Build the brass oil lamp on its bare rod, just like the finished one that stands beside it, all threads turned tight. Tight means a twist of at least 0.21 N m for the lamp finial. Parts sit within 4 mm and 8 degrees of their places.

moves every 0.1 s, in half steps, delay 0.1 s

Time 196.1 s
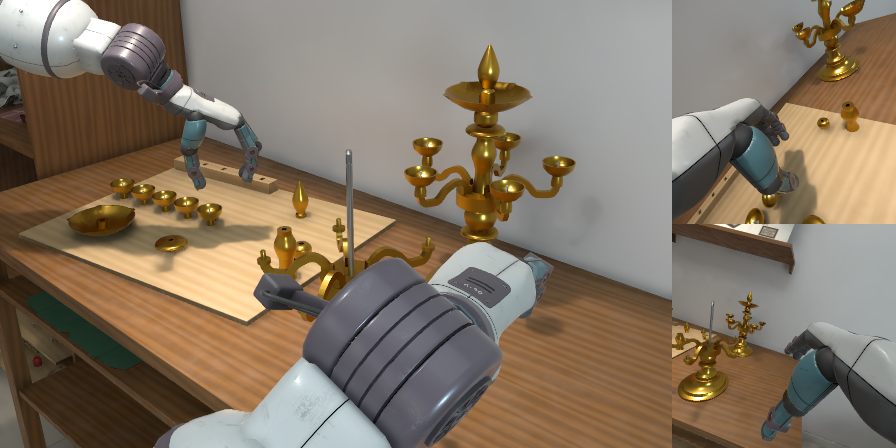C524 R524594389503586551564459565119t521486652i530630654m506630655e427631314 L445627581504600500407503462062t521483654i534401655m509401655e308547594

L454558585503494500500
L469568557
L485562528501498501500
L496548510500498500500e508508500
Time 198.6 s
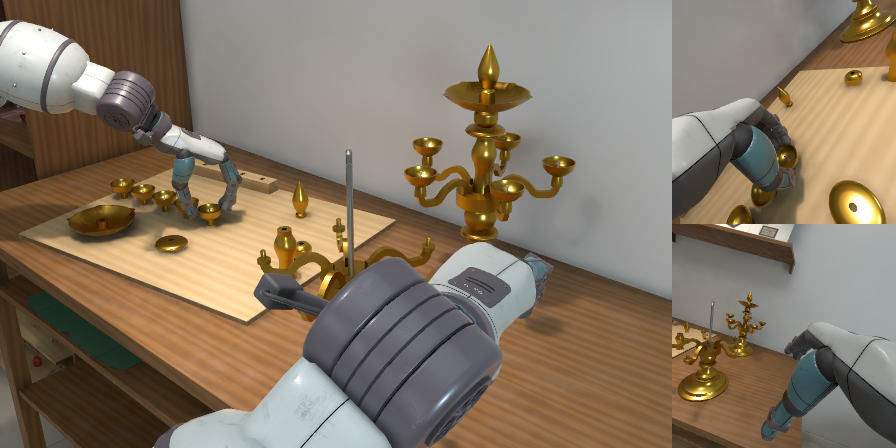C524 R524594389503586551564459565119t521486652i530630654m506630655e426631314 L435650600504600502410504457045t521476654i534411655m509411655e302554593

Lt501488498i499505499m500502499
Lm500504499
Lt500489498i499507499m500505499
hold
L500498500
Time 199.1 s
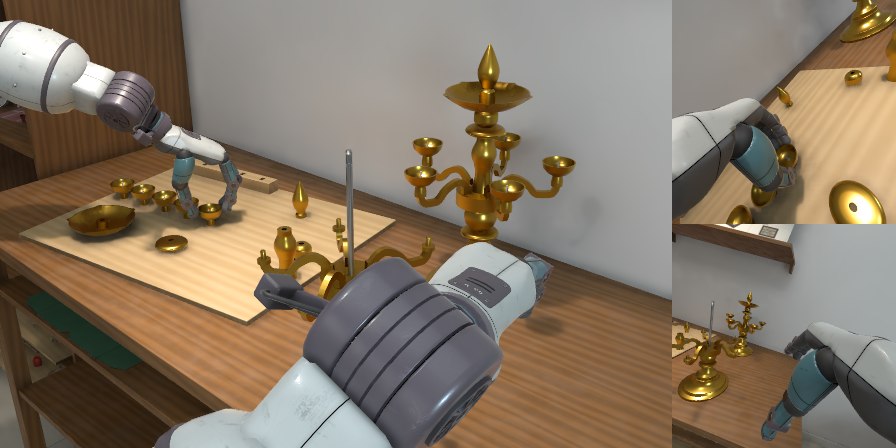C524 R524594389503586551564459565119t521486652i530630654m506630655e426631314 L435650600504600502410504457042t521473653i534412655m509410654e302554593

L500490500
L500480500
L500468500
L500466500
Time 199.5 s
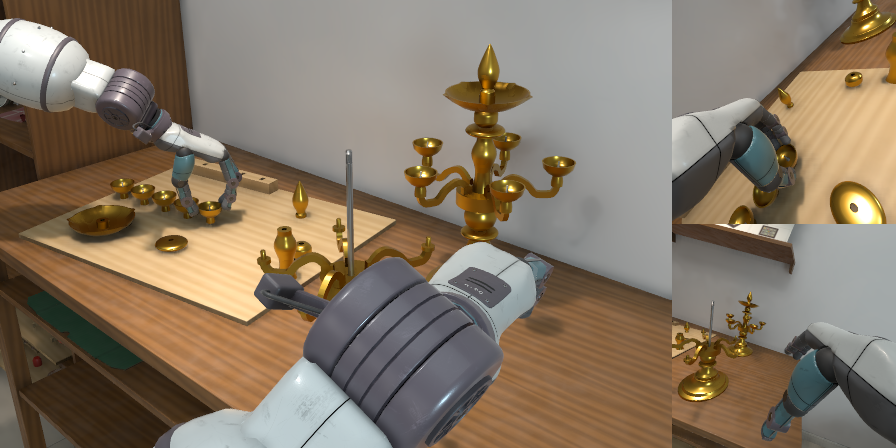C524 R524594389503586551564459565119t521486652i530630654m506630655e426631314 L435648600504600502410504457042t521473653i534412655m509410654e302554593

L500476500
L500490500
hold
hold
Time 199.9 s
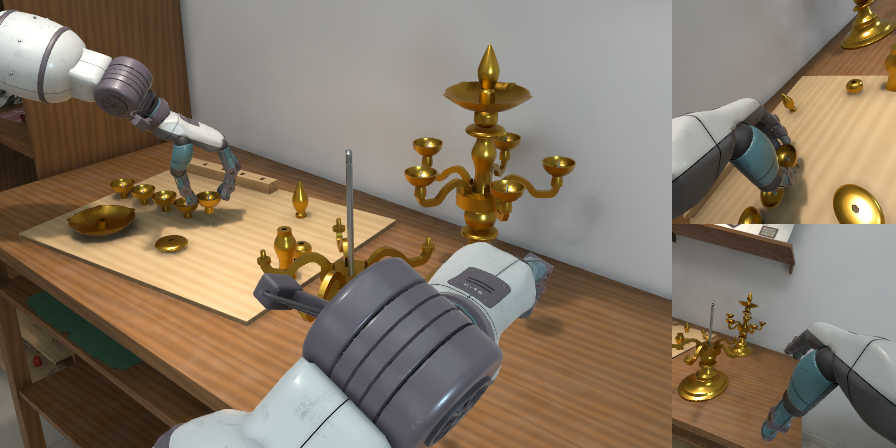C524 R524594389503586551564459565119t521486652i530630654m506630655e426631314 L435644600504600502410504457042t521473653i534412655m509410654e300553593

hold
L500486497e500490500
L504470490500504500500e497486500
L513454465500510500500e503486500
L521452435500516500500e510486502
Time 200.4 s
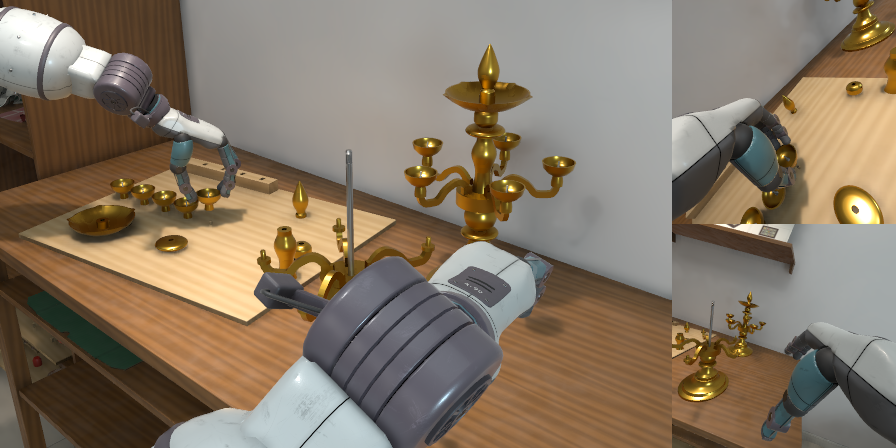C524 R524594389503586551564459565119t521486652i530630654m506630655e426631314 L435641600504600502410504458042t521473653i534412655m509410654e300551593

L529446412500520500500e517482503
L533442399500524500500e528482503
L536436393500526500500e534482504
L536438393500526500500e540478504
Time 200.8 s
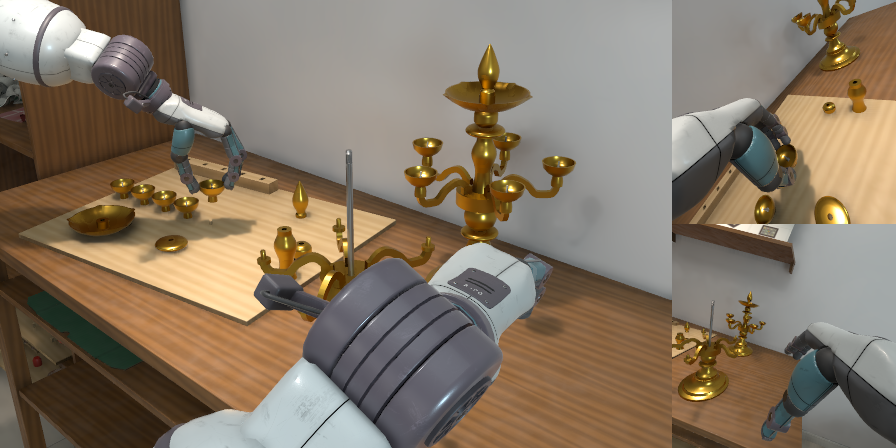C524 R524594389503586551564459565119t521486652i530630654m506630655e426631314 L441630584504600502405505470042t521473653i534412655m509410654e303548594

L535440395500526500500e542478504
L536438393499526499500e547476502
L536440393499526499500e554478501
L536444393500526500500e561474500
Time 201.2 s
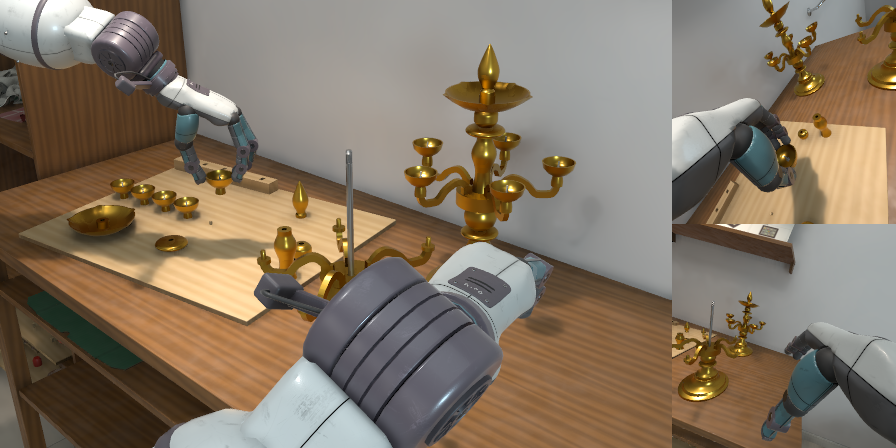C524 R524594389503586551564459565119t521486652i530630654m506630655e427631314 L448618562505600502401505488042t521473653i534412655m509410654e312544594

L536448390500526500500e565474499
L538446389499526499500e569466494
L536454388499526499500
L538458386500528500500
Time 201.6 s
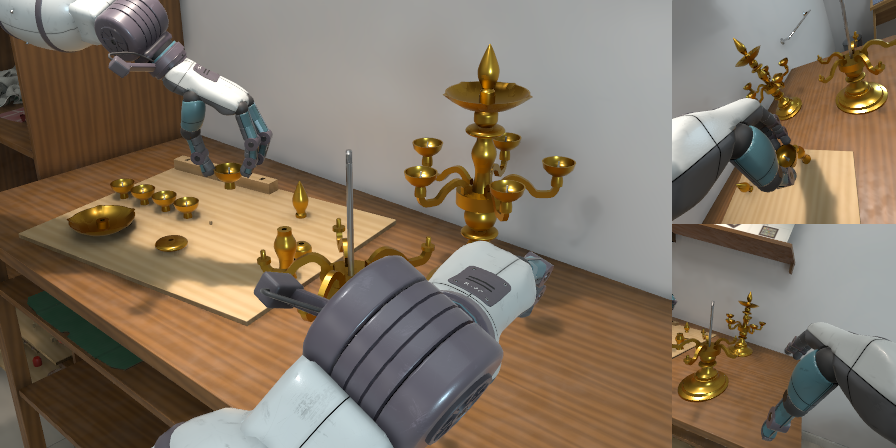C524 R524594389503586551564459565119t521486652i530630654m506630655e427631314 L456607541506600501400506506042t521473653i534412655m509410654e325538594

L538466383500528500500t502490499m499505499e587476486
L541468383499526499500e590470481
L541472383500526497500
L539474382500526497500
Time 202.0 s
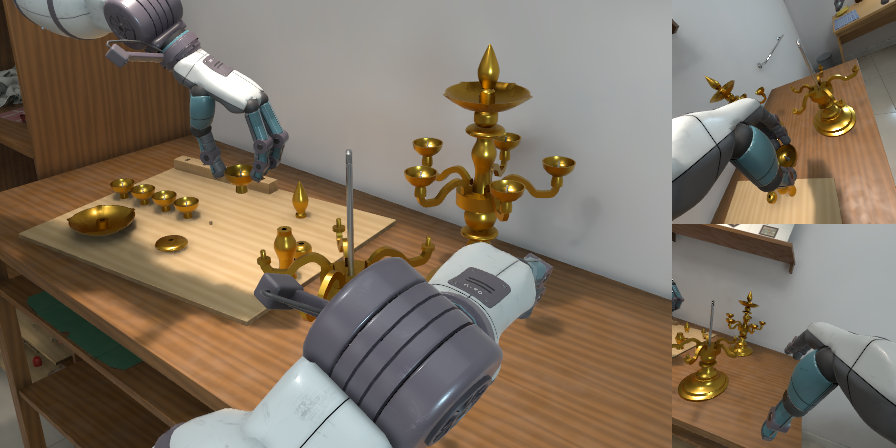C524 R524594389503586551564460565119t521486652i530630654m506630655e426631314 L464600517506600500403506524042t521474653i533412655m509411654e342533591

L538482381499526499500e600486465
L538488381499526499500e600482460
L541492381499526499500e600484454
L542496379499526499500e600494451
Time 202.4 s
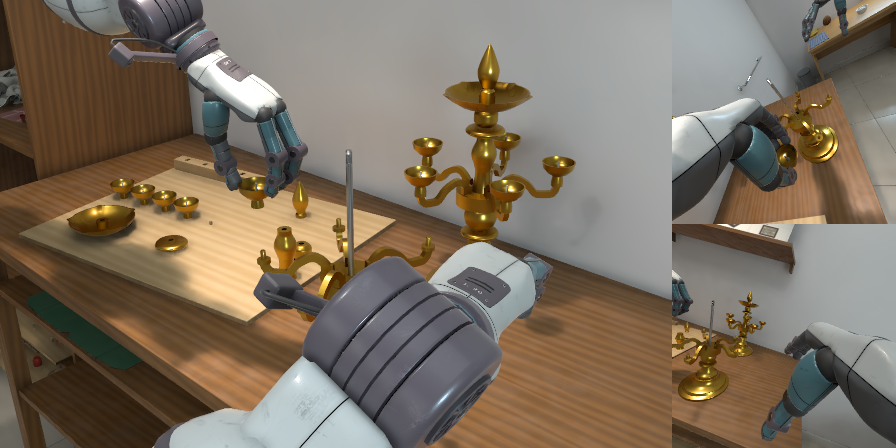C524 R524594389503586551564460565119t521486652i530630654m506630655e427631314 L472595494507600499409507542042t522474653i533412655m508411654e362529584

L542498379499526499500e602498444
L538506381499526499500e599506441
L541496381500526497500e593502438
L538502383500526497500e592504431
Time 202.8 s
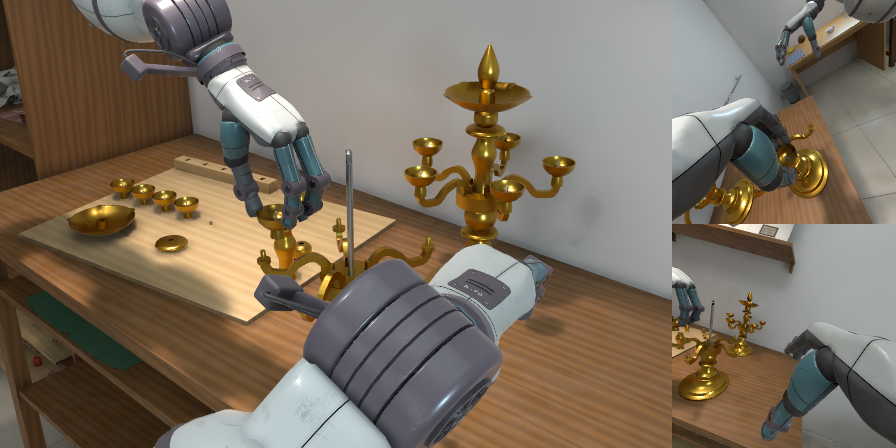C524 R524594389503586551564459565119t521486652i530630654m506630655e426631314 L480595469507600498418507557042t522474653i533412655m508411654e383528573

L533506396500522497500
L527510419499516499500t500489498
L515526455499510499500
L506532483
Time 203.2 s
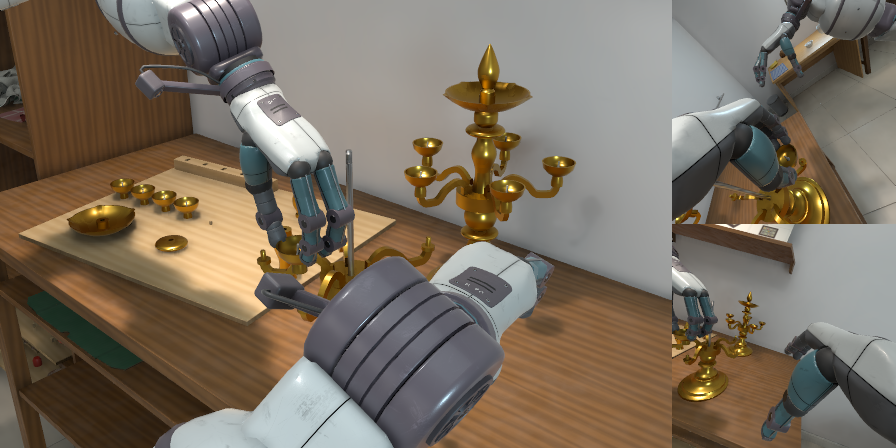C524 R524594389503586551564459565119t521486652i530630654m506630655e426631314 L487596448507600497428507569042t522474653i533412655m508411654e399529561

L500526500
L499514501
hold
hold
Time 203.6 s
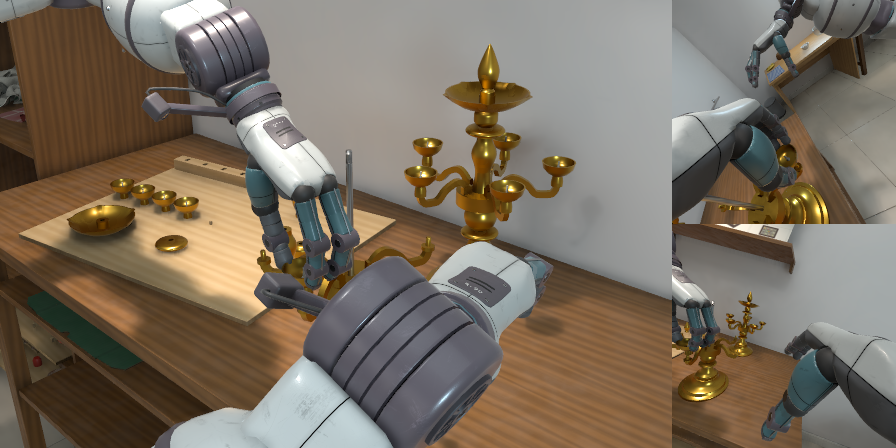C524 R524594389503586551564459565119t521486652i530630654m506630655e426631314 L488601446508600497430508571042t521474653i533412655m508411655e402533560

hold
hold
hold
L497502500e502488496
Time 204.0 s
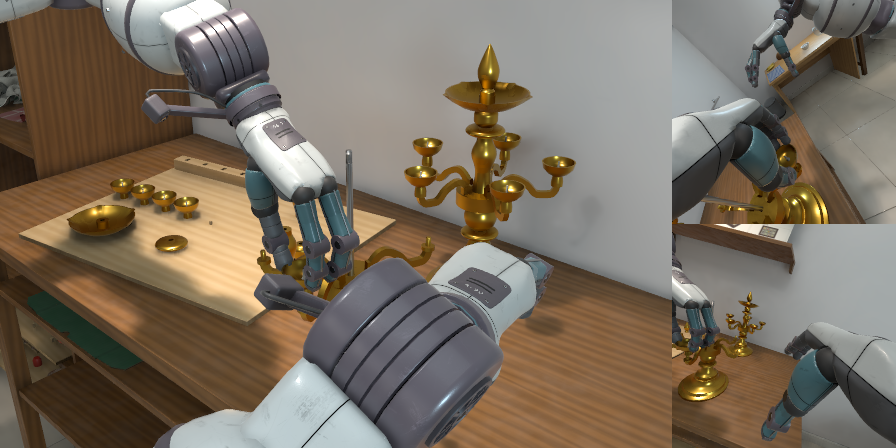C524 R524594389503586551564459565119t521486652i530630654m506630655e426631314 L488601446508600497430508571042t521474653i533412655m508411655e402533560

L496502501503500500500e502488496
L497502500
hold
L500504500
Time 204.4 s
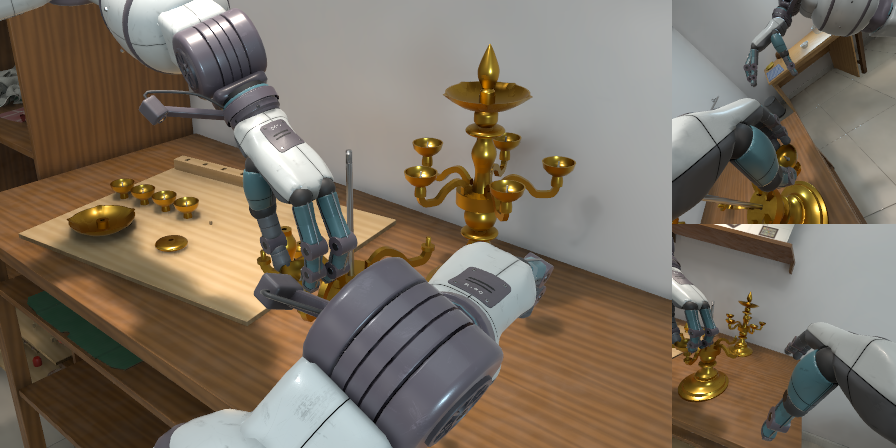C524 R524594389503586551564459565119t521486652i530630654m506630655e427631314 L488602446508600498430507571042t521474653i533412655m508411655e402531559

L500506500
L500508500
L500508500
hold
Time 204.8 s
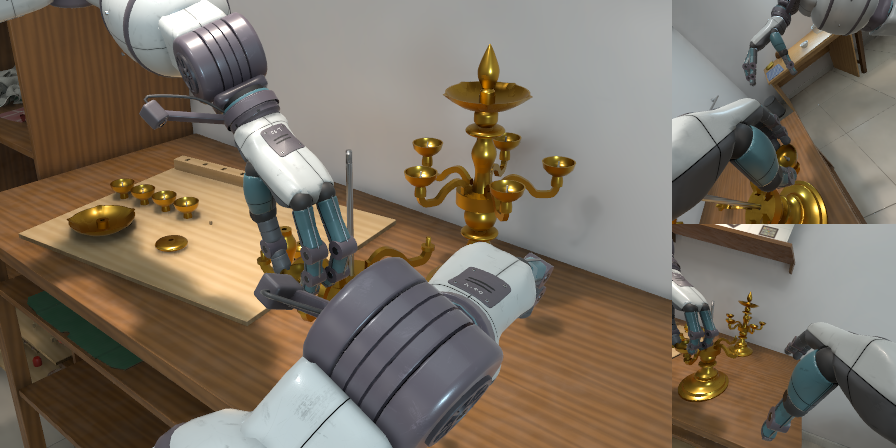C524 R524594389503586551564459565119t521486652i530630654m506630655e427631314 L488603446508600498430507571042t521474653i533412655m508411655e402532559

hold
hold
L500504500
L501508501
L500510503
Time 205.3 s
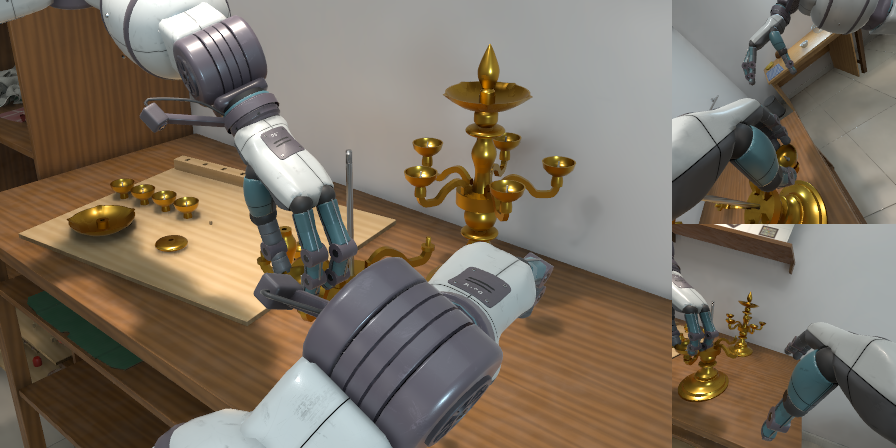C524 R524594389503586551564459565119t521486652i530630654m506630655e427631314 L488604446508600498430507571042t521474653i533412655m508411655e402533559

L499508501t500492499i500505499m500504499
L500506500t500497500i500502500m500501500
Lt500501500i500499500m500499500
L500500500501500499500
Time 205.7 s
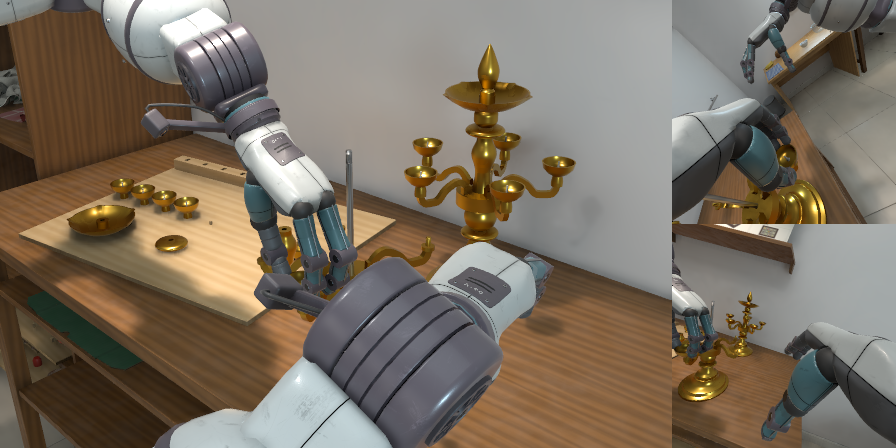C524 R524594389503586551564459565119t521486652i530630654m506630655e427631314 L488605446508600498430507571043t521475654i534412655m508410655e402534559

Lt500501500i500499500m500499500
Li500499500m500499500
Lt500503500i500497500m500497500
Lt500506500i500492500m500494500
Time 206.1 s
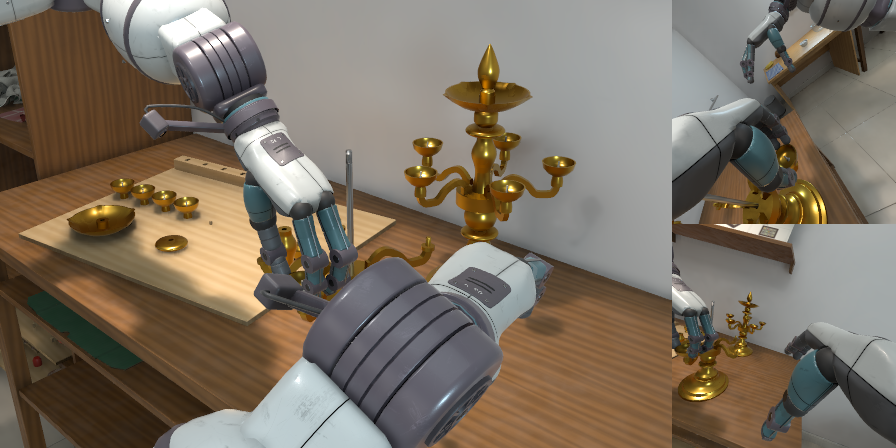C524 R524594389503586551564459565119t521486652i530630654m506630655e427631314 L488605446509600499430507571046t521476654i534410655m509409655e402534559

Lt500507500i500492500m500493500
hold
Lt501502500
hold
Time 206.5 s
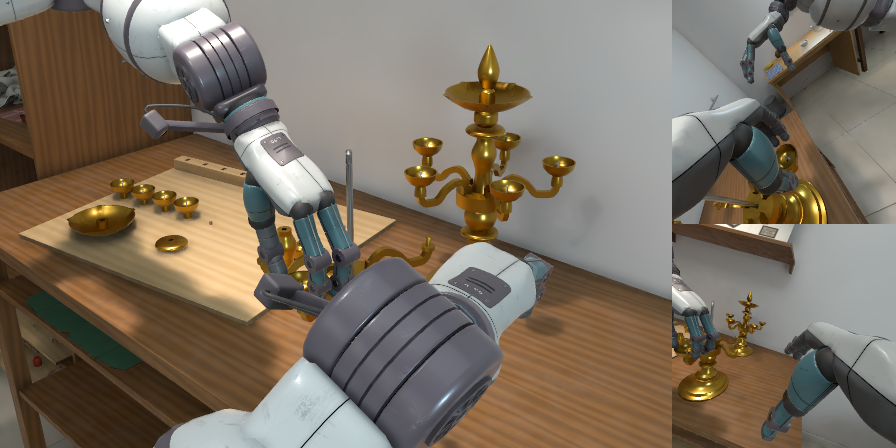C524 R524594389503586551564459565119t521486652i530630654m506630655e427631314 L488605446509600499430507571060t521483654i534402655m509401655e402534559

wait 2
L500484500
L498470504500498500500t500501500i500499500
L492466521500494500500e480474514
L481478543499488501500e464478529
